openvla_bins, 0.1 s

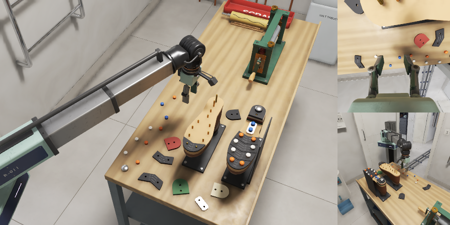R 82 -68 1446, 1 66 75, -52 64 -56, 52. Base. Camera 1210, -1 -66 -75

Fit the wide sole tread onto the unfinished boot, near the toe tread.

130 118 148 127 129 129 137 128 128 128
